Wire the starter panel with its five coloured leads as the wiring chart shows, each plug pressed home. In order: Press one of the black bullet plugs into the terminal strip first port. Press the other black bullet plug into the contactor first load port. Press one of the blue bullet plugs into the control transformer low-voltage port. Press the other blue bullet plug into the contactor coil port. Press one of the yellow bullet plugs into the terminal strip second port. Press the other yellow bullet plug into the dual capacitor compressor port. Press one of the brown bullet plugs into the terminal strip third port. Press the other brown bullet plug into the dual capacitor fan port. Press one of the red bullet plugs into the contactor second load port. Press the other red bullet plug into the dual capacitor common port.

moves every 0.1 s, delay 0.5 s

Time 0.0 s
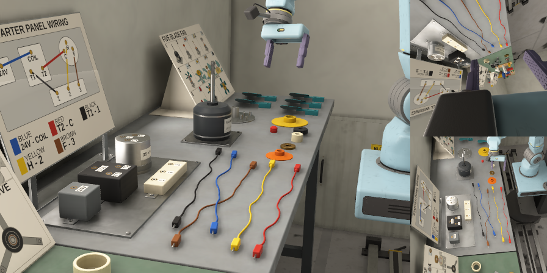C516 R534556575480589458582492444072e620480598

hold
B500502500
B500509500
B500517500
B500526500
B500534500
B500542500
B500549499
B500555499
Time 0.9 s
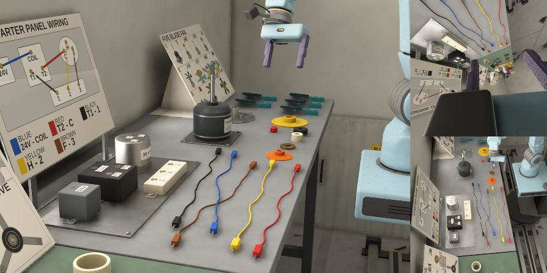C516 R533556572480589458582492443072e619480595

B499559500
B499561500
B500564500
B500567499
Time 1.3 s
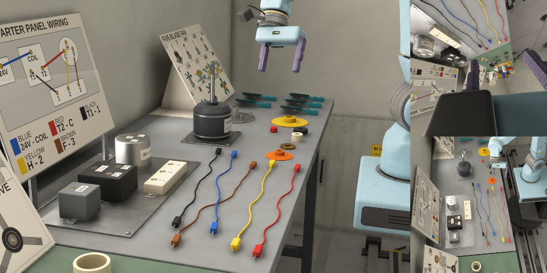C516 R527556555480589458582492443072e613480578

B500568499
B500568499
B499565500
B499563500
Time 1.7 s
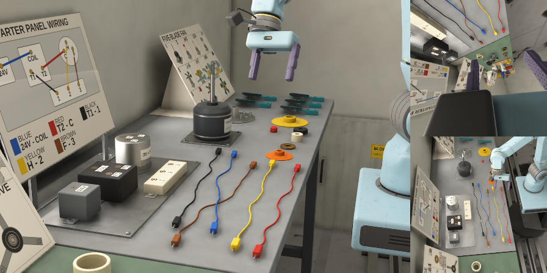C516 R520556530480589458582492443072e606480552

B500559500
B500554500
B499548500
B499541499
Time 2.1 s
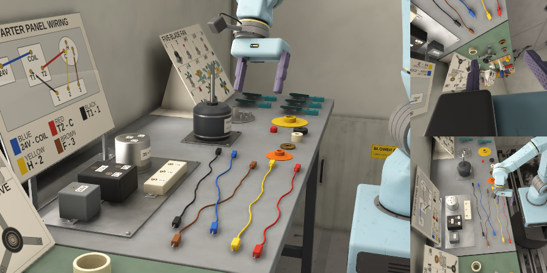C516 R511556502480589458582492443072e597480524

B500535499
B500527500
B500518500
B500509500
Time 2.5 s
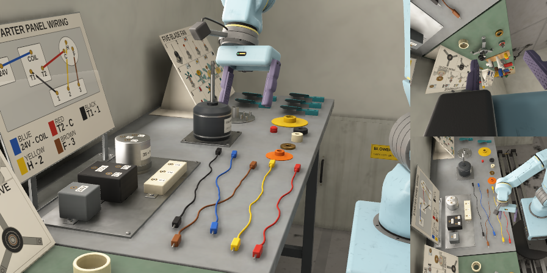C516 R504556478480589459582492443072e590480501

hold
hold
hold
hold
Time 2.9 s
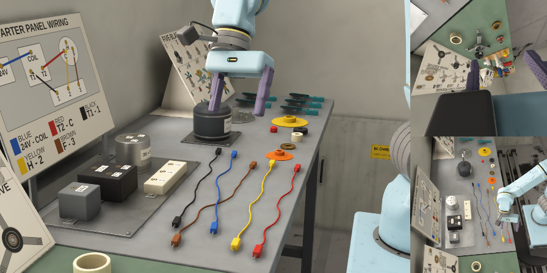C516 R501556467480589459582492443072e587480489

hold
hold
hold
R500499500e502504500
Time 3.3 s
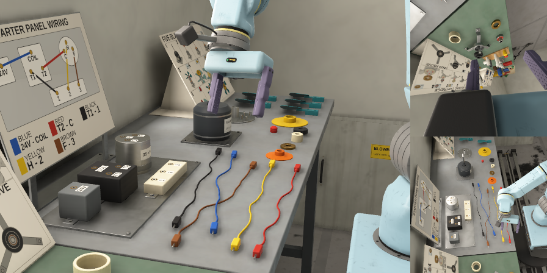C516 R500556466480589458582492443072e587480489

Re503508500
Re504510500
Re504510500
Re504512500
Re505514500
Re505516500
Re505517500
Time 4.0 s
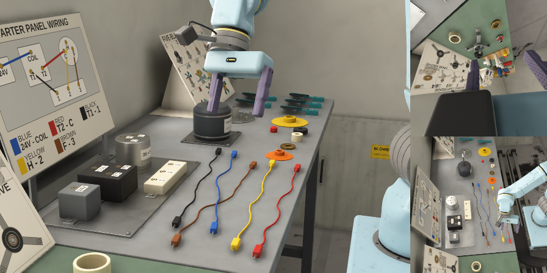C516 R500556466480589458582492443072e588483489

Re505519500
Re504520500
Re504520500
Re503520500
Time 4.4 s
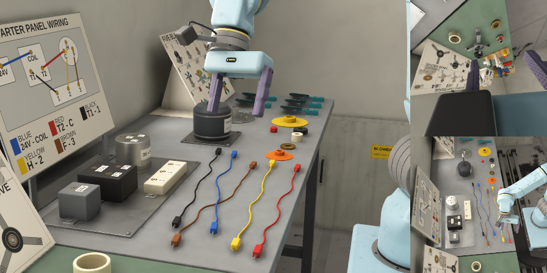C516 R500556466480589458582492443072e590489489

Re503521500
Re502521500
Re501521500
Re501521500
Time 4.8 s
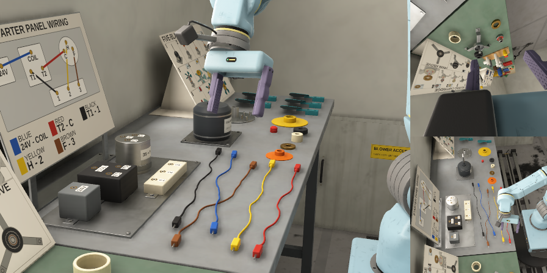C516 R500556466480589458582492443072e591497489

Re500520500
Re499520500
Re499520500
Re498521500
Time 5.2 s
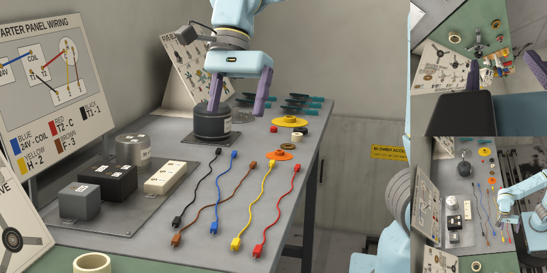C516 R500555466480589458582492443072e592506489

Re498521500
Re497520500
Re497517500
R500501500e498513500
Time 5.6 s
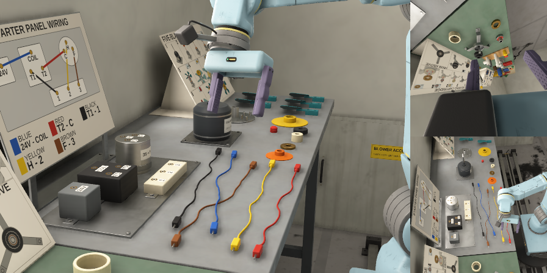C516 R501555466480589458582492443072e592515489

Re498511500
Re498509500
hold
R499501500e499504500
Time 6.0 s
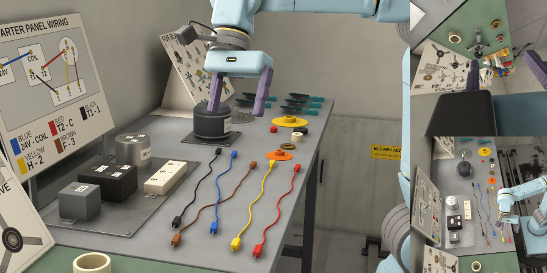C516 R501555466480589458582492443072e591524489

Re499504500
hold
hold
hold
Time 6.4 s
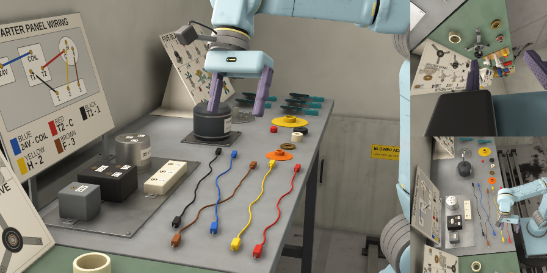C516 R501556466480589458582492443072e591528489

R500500500
hold
R500499501500499501500
R500498504501498502500
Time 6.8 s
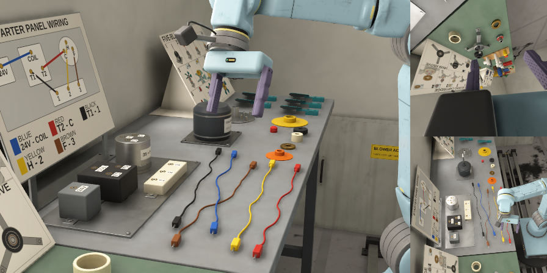C516 R500556466480589458582492443072e590529489

R500497509502495506500
R500497514503491509490
R500497520506487513500
R499497525509484517482
R500496530511481519500
R499496534514479520486
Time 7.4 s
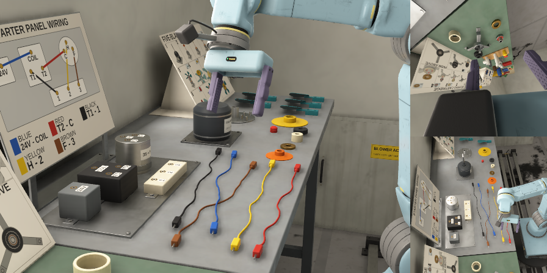C516 R500555467479589459583495445072e591528489

R499496537518478521500
R499497537521479520486
R500498538523479519500
R500499537525479516487
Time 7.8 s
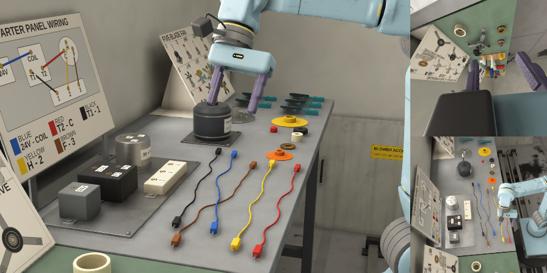C516 R500553477468587462592519464052e597528490

R500499537527479514500
R500499538529480512500
R500500538531481510500
R500500537532481507500
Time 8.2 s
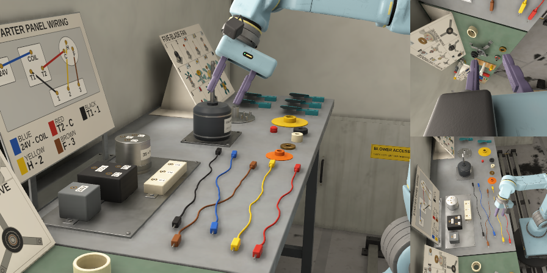C516 R500552493452584474586551505032e603528490

R501500538533482503500
R501499538534483501500
R501499539535482497500
R502500538535483494500
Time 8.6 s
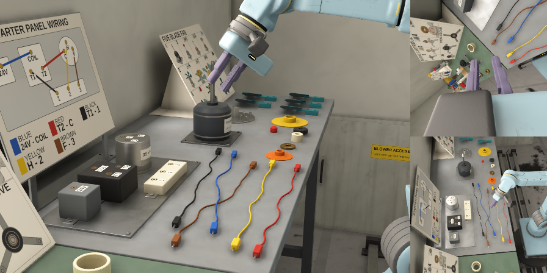C516 R500551510441580491566554552022e607529491

R502500539535484491500
R502501539534485488500
R501505538533485484500
R503510538533485480500
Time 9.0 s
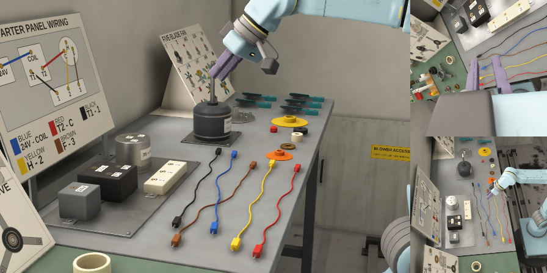C516 R501551526437577514544521587022e607529491

R504518539531486477500
R504526539529487475500
R504533537526487472500
R504537537524487468500
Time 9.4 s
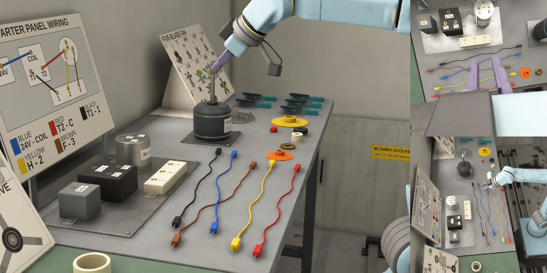C516 R501552543443573538520468592022e604528492

R504539537522488466500
R505539536519489465500
R505540537515490462500
R505540536512490460500
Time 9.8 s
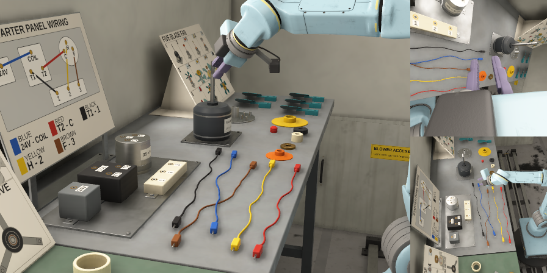C516 R503561560458568560482429568022e596528493

R504540534508491461500e451513509
R505539530504493465500
R503539524502494470500
R504537519500496477500
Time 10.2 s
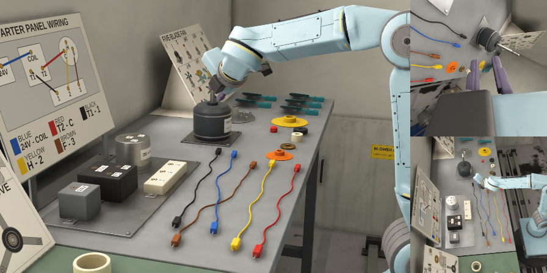C516 R505578576481564575434435539022e580530496

R502532512499498485500
R501525507499499491500
R501517503500499496500
R500510501
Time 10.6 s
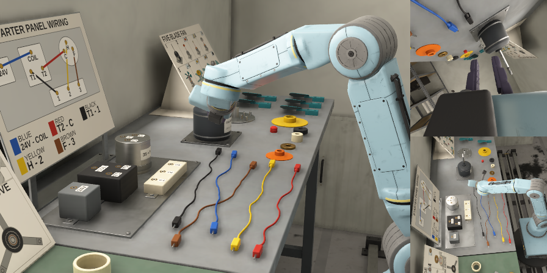C516 R507595591507559580405479524022e560537501

R500505500500500500500
hold
hold
hold
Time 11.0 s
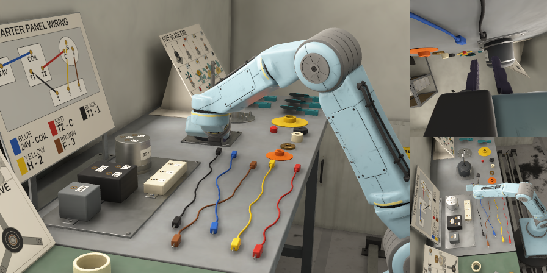C516 R508608596517558580402500520022e551541504

hold
R500501504
R500504510
R500508516
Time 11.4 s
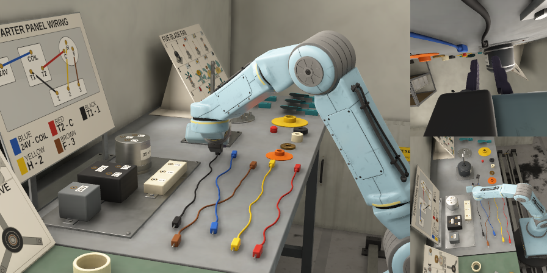C516 R508610596517557580402500520022e550542504

R500511520
R500512516
R500511509
R500508503
R500505501
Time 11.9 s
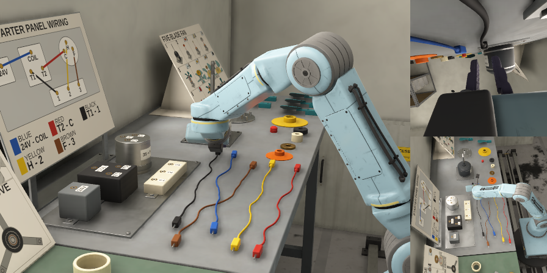C516 R508612600517557580402500520022e548543506

R500503500
R500501500501500500478
hold
hold
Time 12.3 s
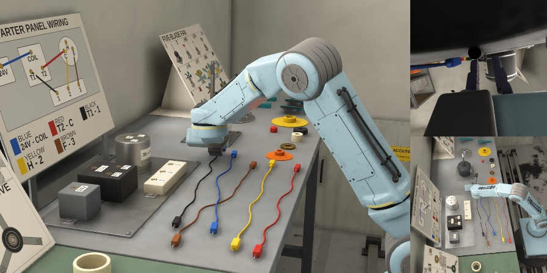C516 R508616604517557580402500520022e545546509

hold
hold
hold
hold
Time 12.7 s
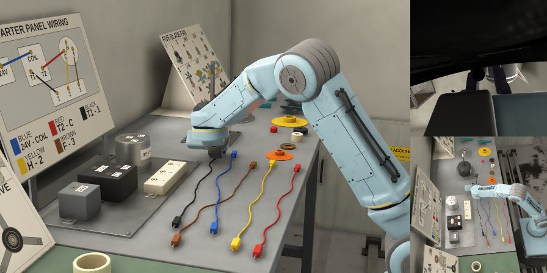C516 R508617604517557581402500520013e544546509

R500497500499500500500
R500494500
R499487498500500502500
R498482496500501504500
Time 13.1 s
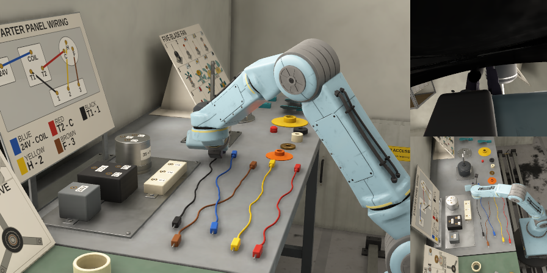C516 R508617605517557581402500520012e544546509

R495475491500502510500
R491471485500503516500
R487469478499504524500
R483473473497506530500
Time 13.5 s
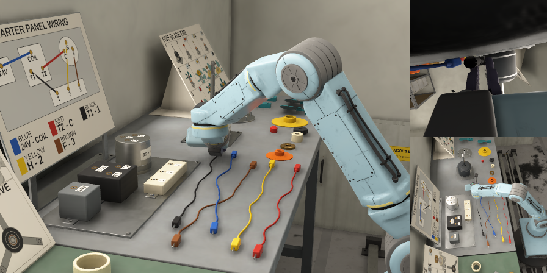C516 R508614604516557580402499520012e546545509

R480479467494508535500
R476485462490509537500
R476491460486511538500
R476497460484512536500
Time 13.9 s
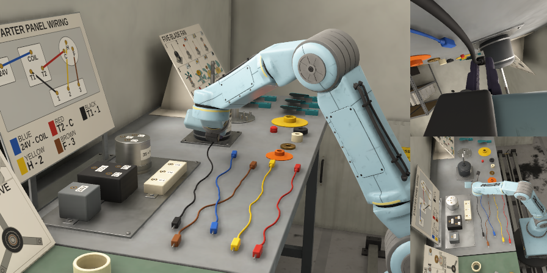C516 R504602598505560579406476524012e555539505

R476500459481514534500
R476501459477514531500
R478501460475514528500
R478501460474515525500
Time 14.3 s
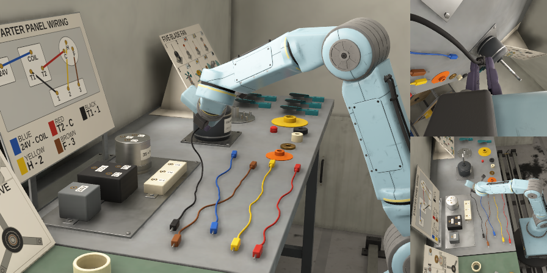C516 R493595580478568570441433546012e566534499

R478501460473516521500
R477501459471517519500
R479502461472516515500
R482504465474515511500
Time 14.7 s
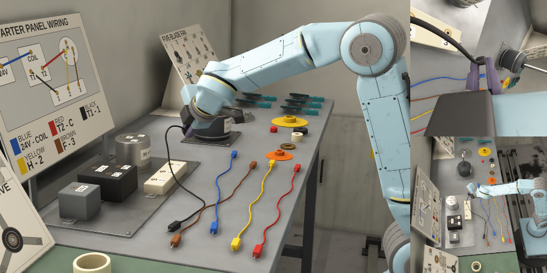C516 R484595564460573555481435574012e572532497

R485507471478513508500
R489510478483510505500
R492512485489507503500
R495512491493504501500
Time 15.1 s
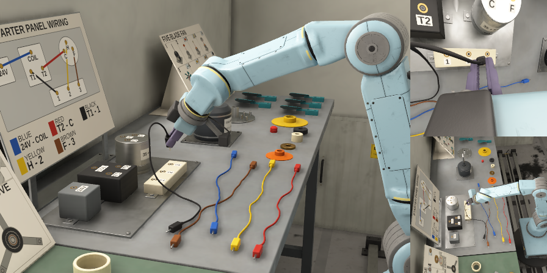C516 R475596547449579534517470594012e572532496

R498509496
R500505499
R501502500500500500500
hold
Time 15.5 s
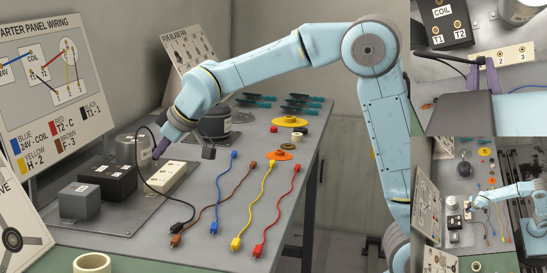C516 R469600537446582522534497594012e569533496

R500500500
hold
hold
R500501501
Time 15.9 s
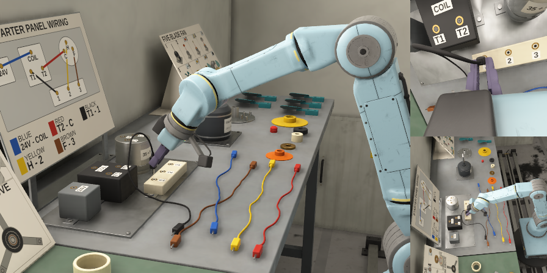C516 R469602536447582520535500594012e568533497

R500503501
R500505502
R500505502
R500506501
R500506500
R500506500
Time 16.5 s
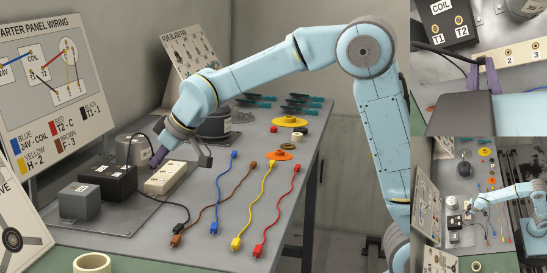C516 R469603536447582520535500594012e567533497

R500506500
R500506500500500499500
R500506500
R500507500
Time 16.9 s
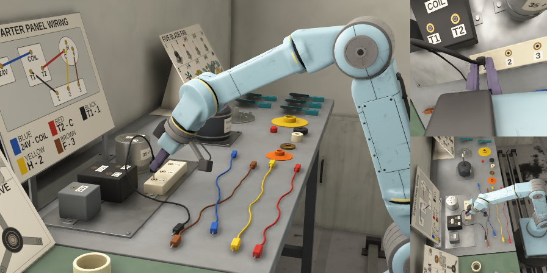C516 R469605537446582520535500594012e567534497

R500508500499500499500
R500509500
R499510500
R499510500499500498500
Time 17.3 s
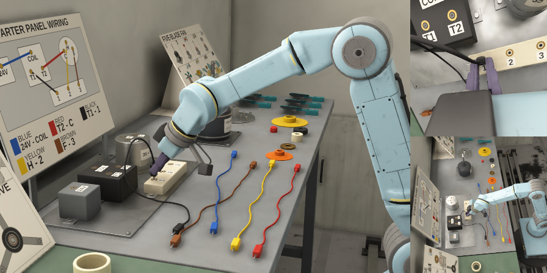C516 R469608537447582520535500594012e566534497

R499510500
R500509500500500499500
R500506500
R500503500499500499500
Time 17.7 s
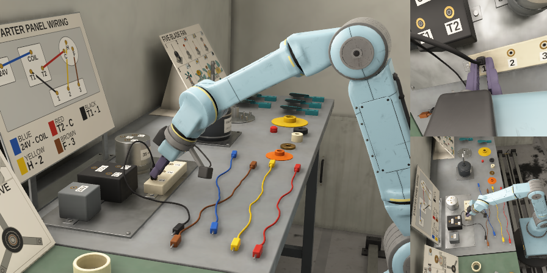C516 R469609537447582520535500594012e565534498

R500501500500500500500
R500499500
R500498500
hold
hold
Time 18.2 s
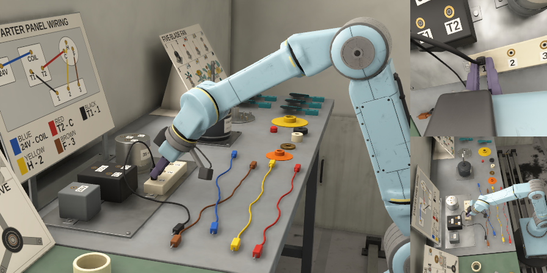C516 R469609537446582520535500594012e565534498

R500500500
hold
hold
hold
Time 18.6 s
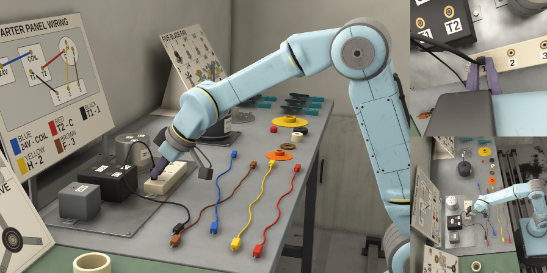C516 R469609537446582520535500594012e565534497

R500500500500500500510
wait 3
R501499500
R501495500
R503489499500501501500
R505483497499501501500
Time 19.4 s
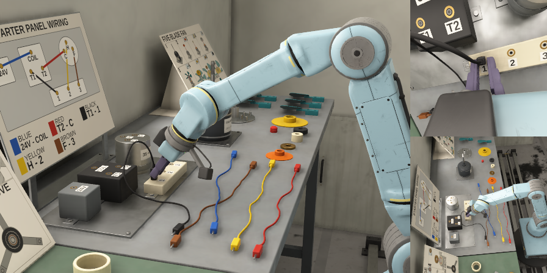C516 R469609536446582520535500594022e565534497

R507480494496502502500
R507480491492505504500
R507483488488507506500
R505489485483509507500
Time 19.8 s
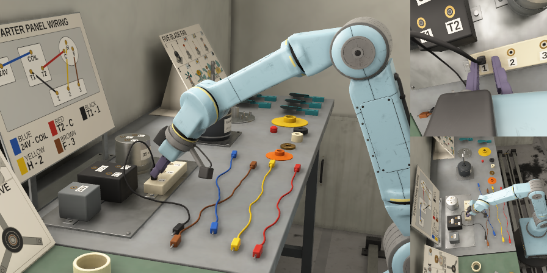C516 R469608536446582520535500594022e567534497

R505494483476512508500
R506497480471514507500
R506498478468514505500
R506498477465514502500
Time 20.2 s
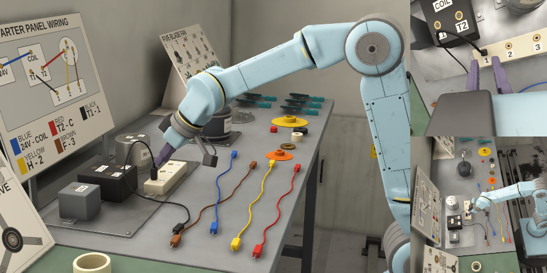C516 R472599533443581516540510591022e574531496

R507499478464514499500
R507499477463513495500
R507499477463511491500
R508500477463510486500
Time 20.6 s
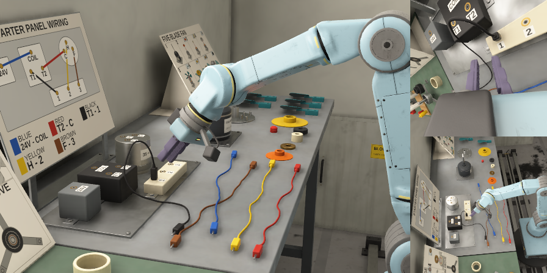C516 R475597525436577498553546571022e579530496

R509500477464510482500
R509500477465509478500
R509502478468508475500
R509507480472507473500
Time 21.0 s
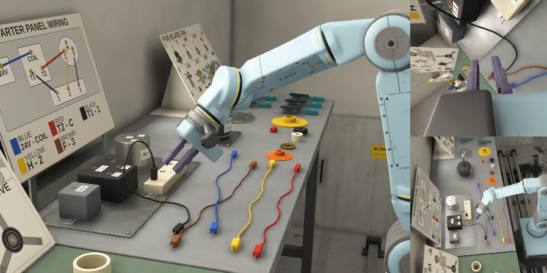C516 R478596515435570471566571526022e579530497

R509511482477505475500
R507517486482503478500
R505519490488502483500
R503519493492501488500
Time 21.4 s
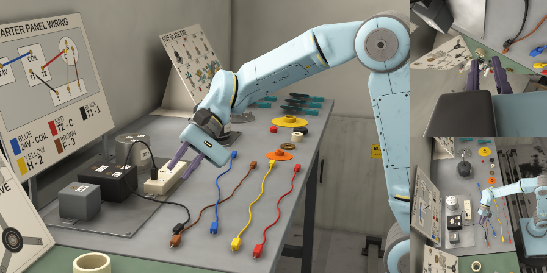C516 R481596505448564444584551480022e574532499

R503516496496500493500
R501511499
R500506500
R500502500500500500500
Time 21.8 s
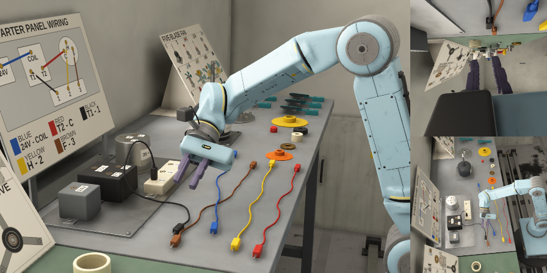C516 R485601498464558427592510463022e567534502

hold
R500500500
hold
hold
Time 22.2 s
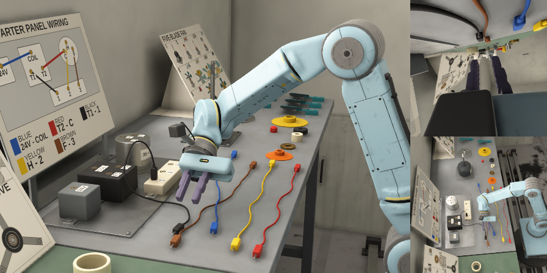C516 R485607497469557424593500462022e563536503

R499502496
R496505491
R494510486
R492513484500501500500
R494515487
R497514492
